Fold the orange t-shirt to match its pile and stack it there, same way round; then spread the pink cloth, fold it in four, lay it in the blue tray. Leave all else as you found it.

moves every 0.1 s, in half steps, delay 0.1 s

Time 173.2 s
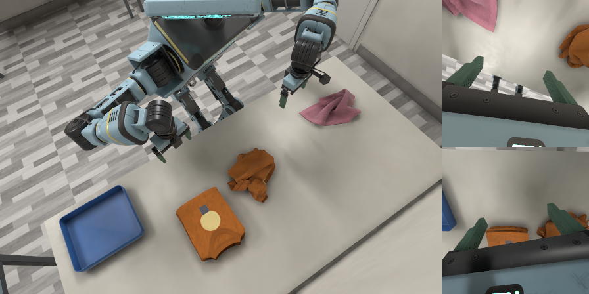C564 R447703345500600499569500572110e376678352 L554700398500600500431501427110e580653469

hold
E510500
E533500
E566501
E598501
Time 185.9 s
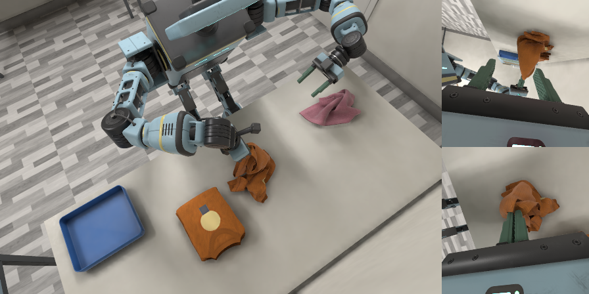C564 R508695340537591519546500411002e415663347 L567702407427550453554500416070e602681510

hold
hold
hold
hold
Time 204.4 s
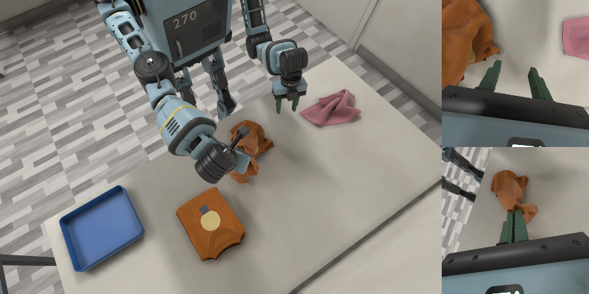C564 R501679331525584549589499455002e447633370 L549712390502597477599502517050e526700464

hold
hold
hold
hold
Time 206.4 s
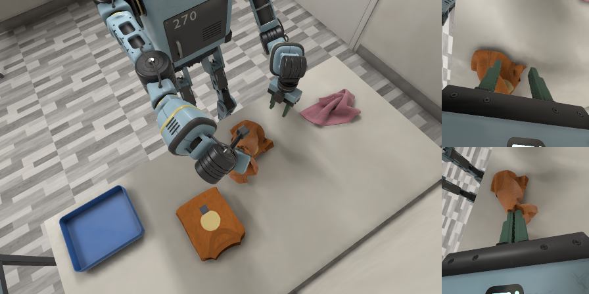C564 R501679331525584549589499455002e448633371 L542717393490599488574499432050e540698468

Re497500498 L488510504503536499500e533486504
L486510503501536498500e535484505
Re497500498 L486512503501536498500e533482504
L486512503499536497500e531482503
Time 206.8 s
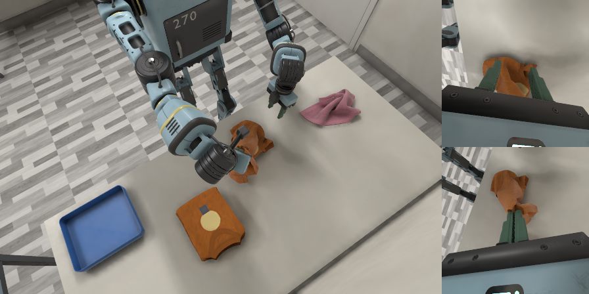C564 R501679331525584549589499455002e447633370 L539719393488599493552500415050e547695469

Re497500498 L486514500499536497500e529482502
L484514499500534496500e529480499
L485514502500534496500e525480497
L485514502499536497500e515486498
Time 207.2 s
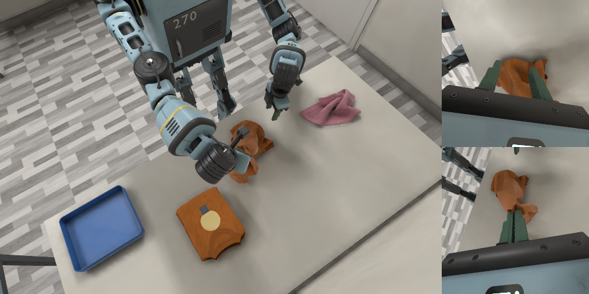C564 R501679331525584549589500455002e446633370 L536722394490599496527499404050e554691469

L483516501499536497500
L483516501498534496500
L482516498498534496500
L482516498500536496500
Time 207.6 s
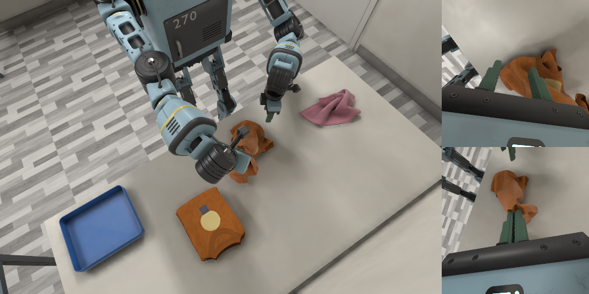C564 R501679331525584549589500455002e447633370 L533726394492600497500497400050e555689468

L481516500500536496500
L481516500499536497500
L484516499498536496500
L484516499499534494500
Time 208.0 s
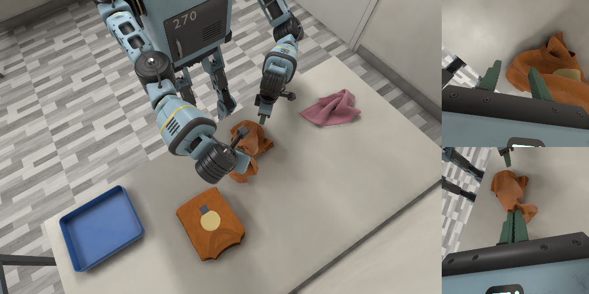C564 R501679331525584549589500455002e447633370 L529729394494600499472498404050e555688467

L481516500500534496500
L481516500499536497500
L484518499499536497500
L484518499500534496500
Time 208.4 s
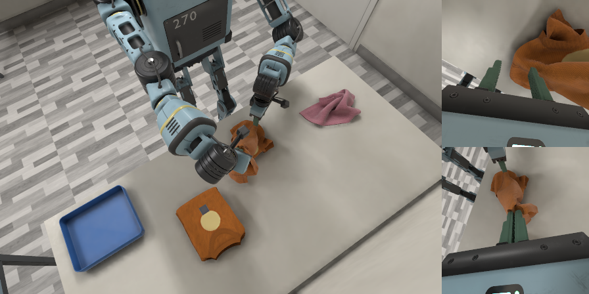C564 R501679331525584549589500455002e447633370 L525733394497600500447499415050e554688465

L484514499499532494500
L489508498499520497500e503494495
Re495500497 L496502500500506500500e504494498
hold
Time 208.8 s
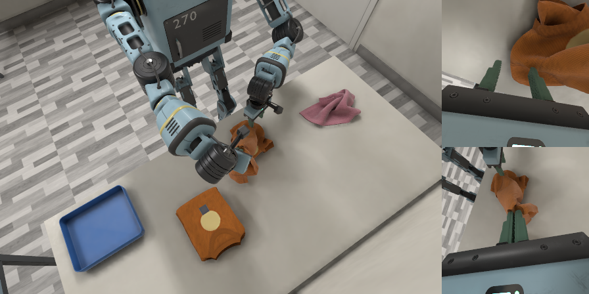C564 R501679331525584549589500455002e446633370 L522736393500600500432500426050e553687463

hold
hold
hold
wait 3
L500512500
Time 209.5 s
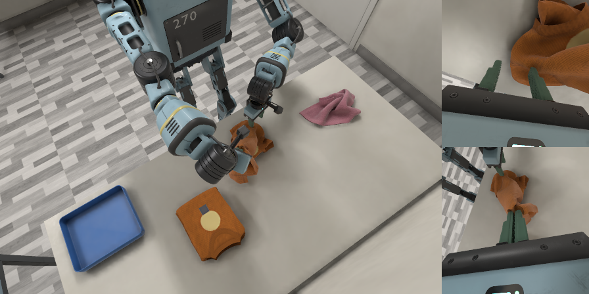C564 R501679331525584549589500455002e447633370 L522736393500600500433500426050e553686463

L502524501
L502528501500498500500
L503526499
L501526498500498500500
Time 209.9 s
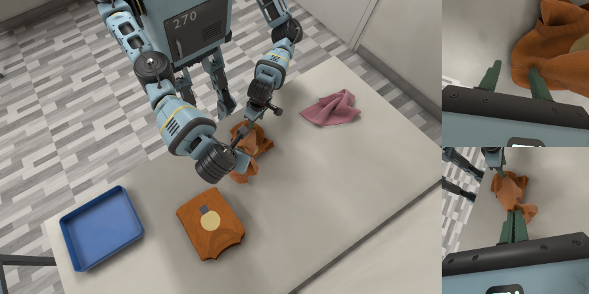C564 R501679331525584549589500455002e447633370 L522740393500600500433500426050e553688464

L501526498500496500500
L500526500
L502524501
L502516501
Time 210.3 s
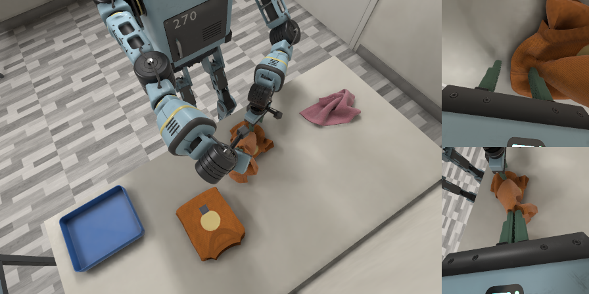C564 R501679331525584549589500455002e447633370 L522745393500600500435500424050e551689465

hold
hold
hold
hold
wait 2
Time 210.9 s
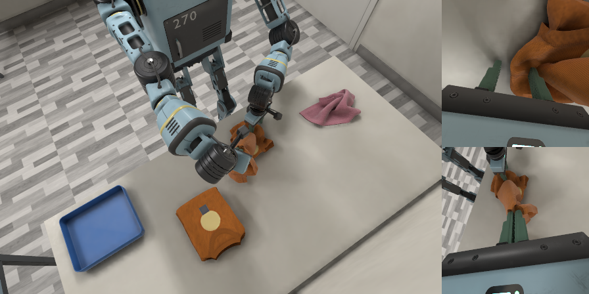C564 R501679331525584549589500455002e447633370 L523747393500600500435500424050e551690465

L502506501
L502510501
hold
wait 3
L502510501501498498497
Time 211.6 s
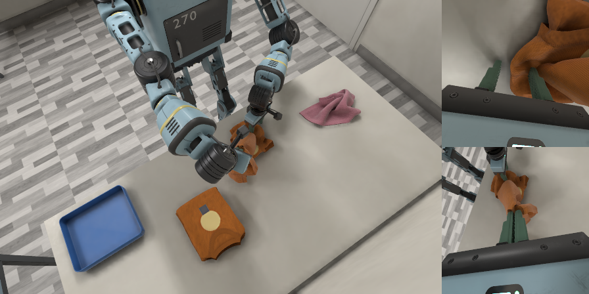C564 R501679331525584549589500455002e447633370 L523747393499600499434499424050e551690465

hold
L501508503503500499497
L502508504
L502508504504500498497
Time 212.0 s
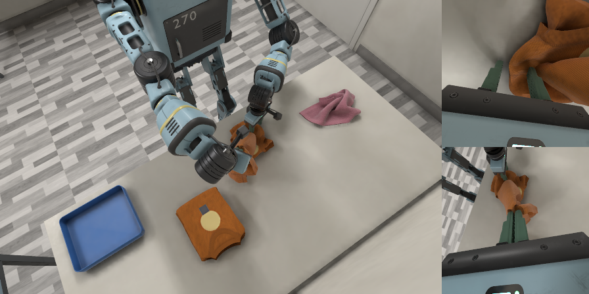C564 R501679331525584549589500455002e447633370 L522747393499600499435498424045e551690465

hold
L502508504503500499497
hold
L504508505504500498497
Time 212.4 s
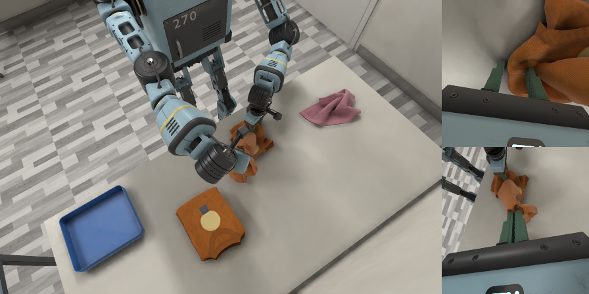C564 R501679331525584549589500455002e447633370 L522747393499600499435498424039e551690465

hold
L504508505503498499497
hold
L502508504503500499497
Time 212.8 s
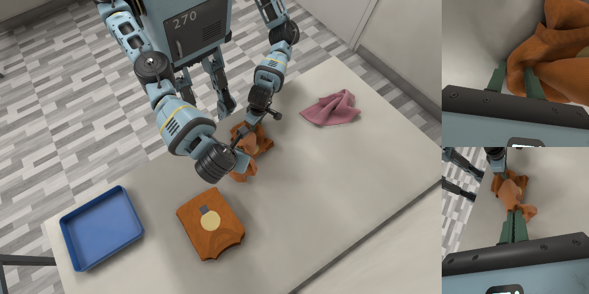C564 R501679331525584549589499455002e447633370 L522747393499600499435498424034e551690465

hold
L502508504504500498497
hold
L504510505503500499497
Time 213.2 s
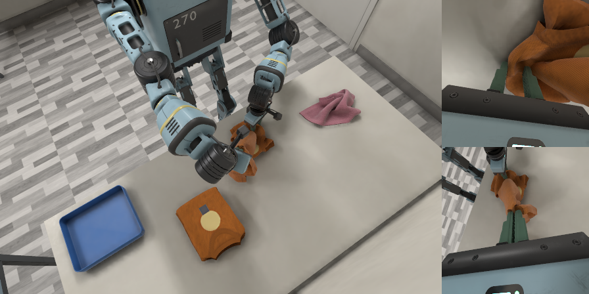C564 R501679331525584549589499455002e447633370 L522747393499600499435499424028e550690465

hold
L504508505503500499497
hold
L502510504504500498497
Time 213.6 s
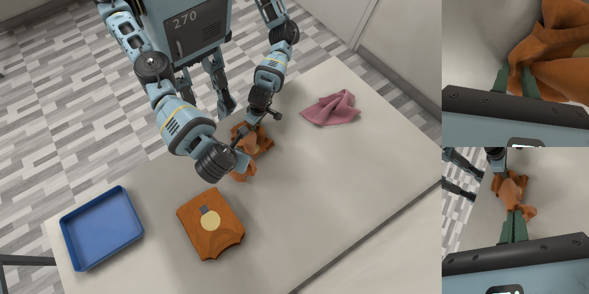C564 R501679331525584549589500455002e447633370 L522747393499600499435498424023e551690465

hold
L504510505503498499497
hold
L504510505503500499497
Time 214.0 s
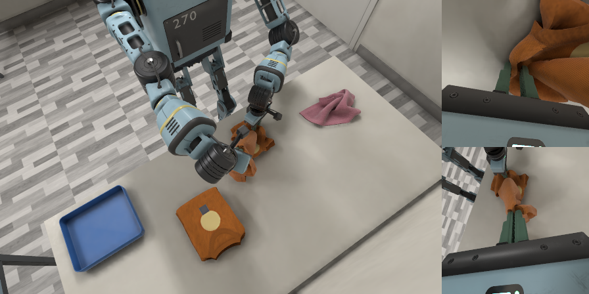C564 R501679331525584549589499455002e447633370 L522747393499600499435499424017e550690465

hold
L503510507504500498497
hold
L502510504503500499497
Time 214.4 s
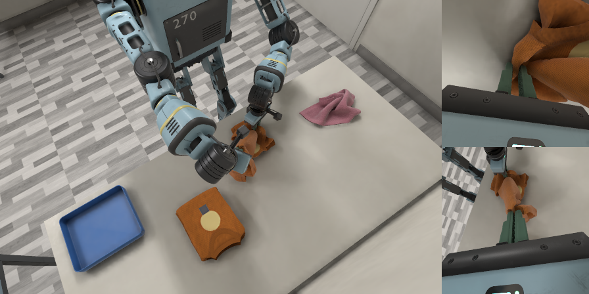C564 R501679331525584549589500455002e447633370 L522747393500600499435499424012e550690465

hold
hold
hold
hold
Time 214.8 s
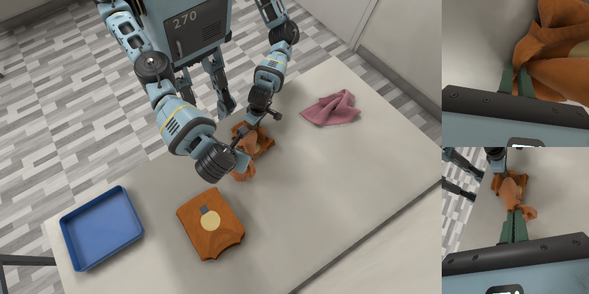C564 R501679331525584549589499455002e447633370 L522747393499600499435499424010e550690465

L502508504
hold
hold
hold
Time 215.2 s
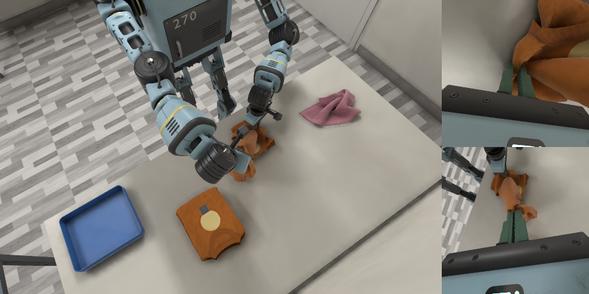C564 R501679331525584549589499455002e447633370 L522747393499600499435499424010e550690465

hold
L502508504
L502506504
hold
L502506504501498498497
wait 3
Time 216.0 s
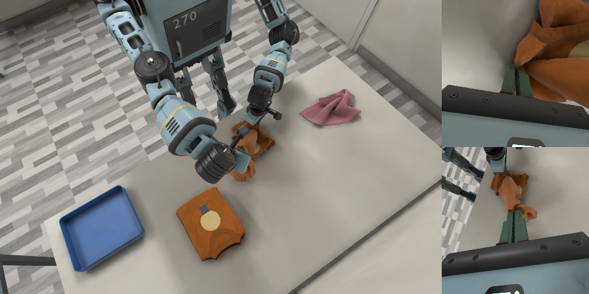C564 R501679331525584549589499455002e447633370 L523747393500600499435499424005e550690465

hold
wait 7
L504476500502502501500
L507446500502504501500
L508430495500506500495
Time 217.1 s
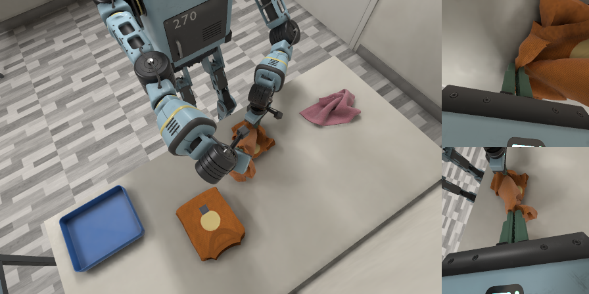C564 R501679331525584549589500455002e447633370 L523743393499600500434500424004e551690465

L506430494501506498500e520470484
Re497502498 L509434494501514498500
L511440493500522500500
L511440493502526501500
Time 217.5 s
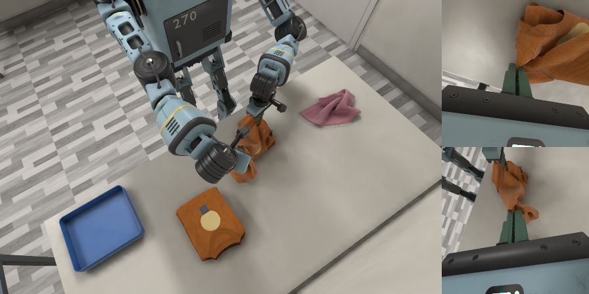C564 R501679331525584549589500455002e447633370 L525728392500600500428500430003e556684462

L511434493500528500500
L513434491500528500500e526450481
Re500500500 L513434491500528500500e536432480
L513432491500528500500e533430481
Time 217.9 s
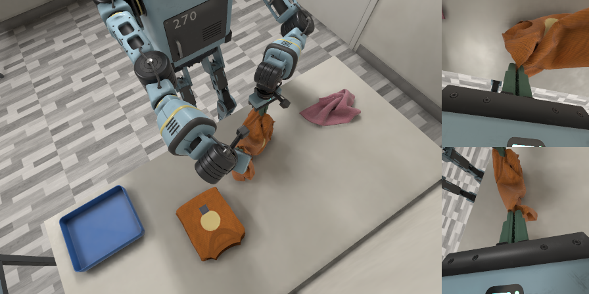C564 R501679331525584549589499455002e447633370 L528714390500600500415500447003e560675458

Re497500498 L513434491502528501500e527434484
L513434491502528501500e521436485
Re497500498 L513438494500524500500e519440488
L508462498500514500500e511462493
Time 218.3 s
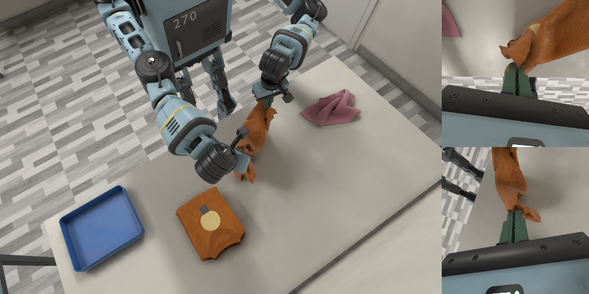C564 R501679331525584549589499455002e447633370 L530699388500600500406500466003e567660454

Re497502498 L501488498
L498500499500502500500
hold
L500500500
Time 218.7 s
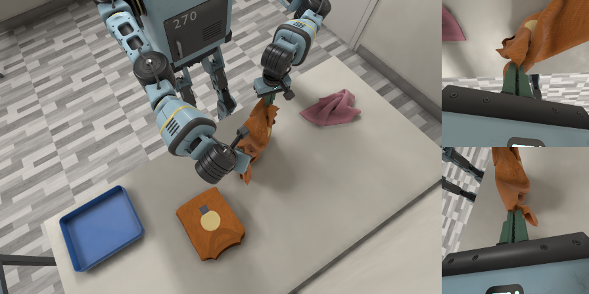C564 R501679331525584549589500455002e447633370 L531696388500600500405500470003e568656454

hold
R497500501503502499540e484500492 L503494499500504500500
R487494501509506494540e444504472 L504470498500514500500e508462495
R476488501515510491540e420508461 L503446495500522500500e510444492
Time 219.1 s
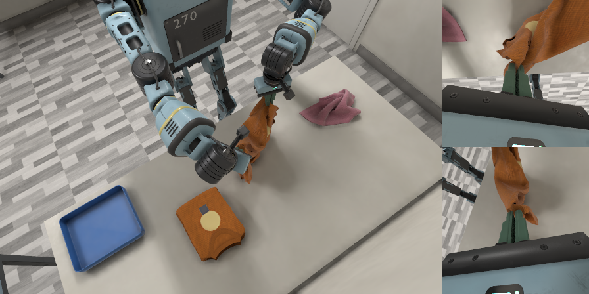C564 R501679331526583550589500454010e445633369 L531694388500600500404500473003e568655454

R470486502516512489540e423510468 L504434493500528500500e508442491
R472490503518512490538e434516477 L505438496502528501500e507442493
R476482501518512490500 L508432495500528500500e506434494
R473488502518512490500 L509436496500528500500e505436496
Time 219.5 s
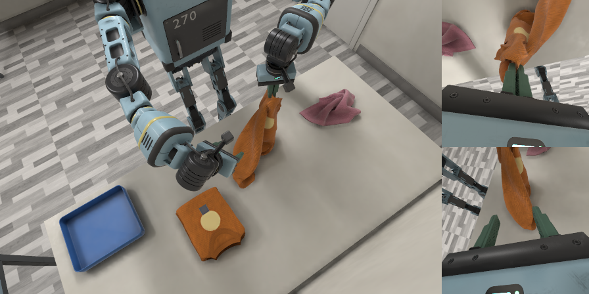C564 R495676332537573557584499446068e429635362 L532680386500600500400500493003e570642452

R473486502517512487500 L508434495500528500500e500444496
R473488502517512487500 L505434496500528500500e498444496
R475490506516512489500 L505434496500528500500e497442498
R476492508516512489500 L506436494500528500500e494448498
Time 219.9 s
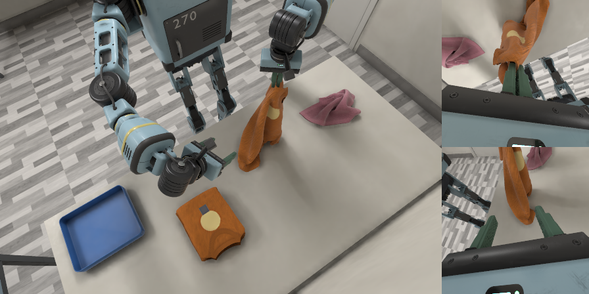C564 R489674332549562562579499438070e417639360 L534666386500600500401500514003e571629451

R476496511516514486500 L506436494500526500500e491444499
R479498515517514485500 L506434494498524499500e490442501
R479502518516514482500 L505434496498524499500e487442501
R481502519515516484500 L505436496501526498500e485444502
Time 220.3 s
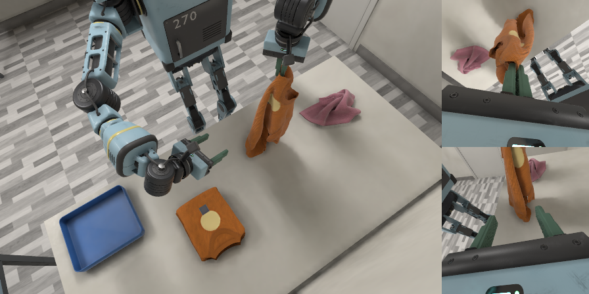C564 R485673335561548563572499431070e402644359 L535651384500600500406500533003e569617451

R478502519515516484500 L506434494500526500500e482442503
R478502519515516484500 L506436494500524500500e480450502
R479500518515516484500 L505434496500524500500e477454502
R478504519515516484500 L505436496500524500500e475452503
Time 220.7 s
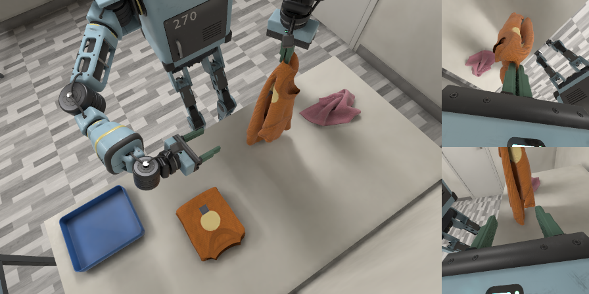C564 R480674340574533559563498422070e387650362 L536637383500600500414500551003e565605452

R479504518515516484500 L506436494498524499500e473450504
R480504516514514485500 L505442496499522497500e473456502
R489500510508508491500 L504464498500514500500e483474501
Le494490501
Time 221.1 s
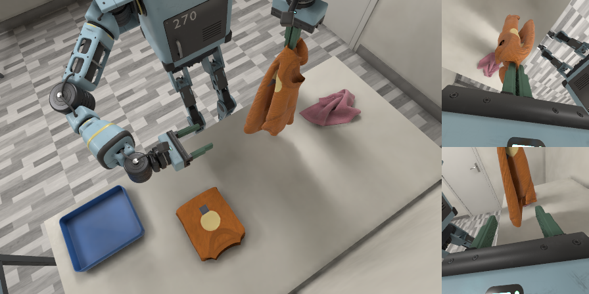C564 R476675344583518553554500416070e375655367 L537624383500600500424500565003e559594452

L503500499500500500500
hold
hold
hold
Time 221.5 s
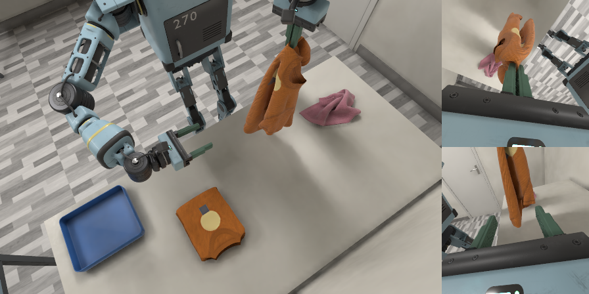C564 R476674344583517553553500415070e374655367 L537623383500600500424500565003e558593452

hold
hold
hold
hold
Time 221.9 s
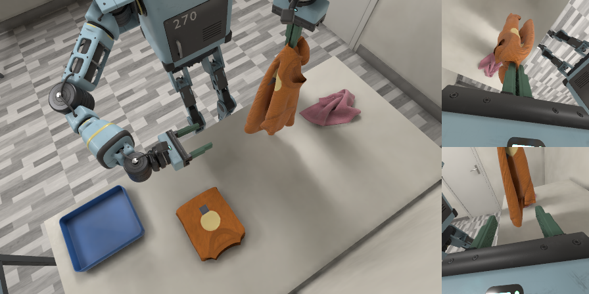C564 R476674344583517553553500415070e375655367 L537623383500600500424500565003e558593452

hold
hold
hold
hold
hold
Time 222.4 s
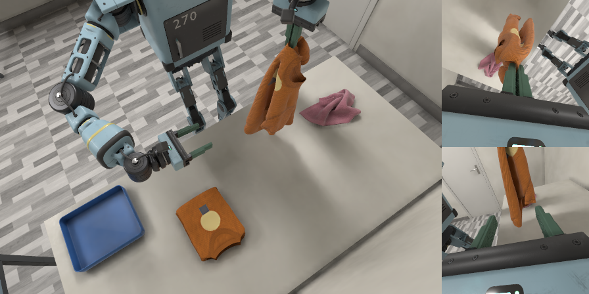C564 R476674344583517553553500416070e375655367 L537623383500600500424500565003e559593452

hold
hold
hold
hold
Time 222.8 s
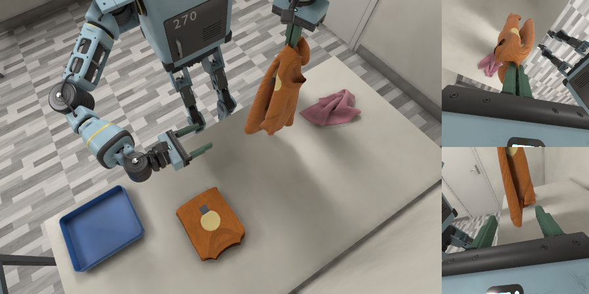C564 R476674344583517553553500416070e375655367 L537623383500600500424500565003e559593452

hold
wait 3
L500500500500502500500
R502502504 L499500502500512500500
R506504506501500498500 L499498502500522500500
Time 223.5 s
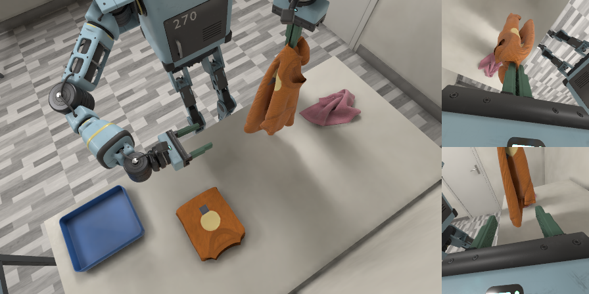C564 R476674344583517553553500416070e375655367 L537623383500600500424500565003e559593452

R507504507 L499498502500526500500
R507502507 L498498503500528500500
R507502507501500498500 L498498503500528500500
R507502507 L498498503500526500500e498490506
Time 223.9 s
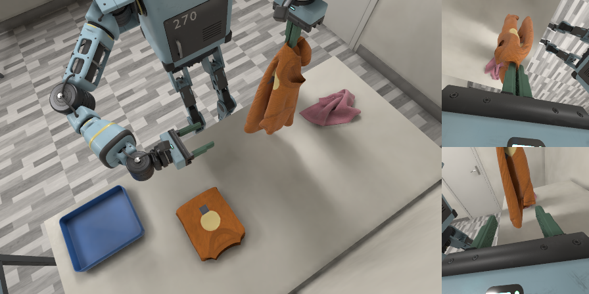C564 R477675345583516553553500415070e375656367 L537623383500600500438500578003e559594452

R507504507 L498498503500526500500
R506502506501500498500 L498496503500528500500e498490506
R507504507 L499500502500528500500
R508502505501500498500 L499498502500526500500
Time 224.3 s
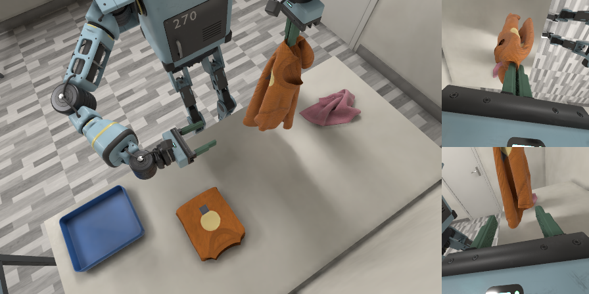C564 R479676347583515553554500416070e375657368 L537623384500600500455500589003e559592453

R508502505 L498496503500526500500
R506504506501500498500 L498498503500526500500
R507504507 L498498503500528500500
R507502507 L498498503500528500500
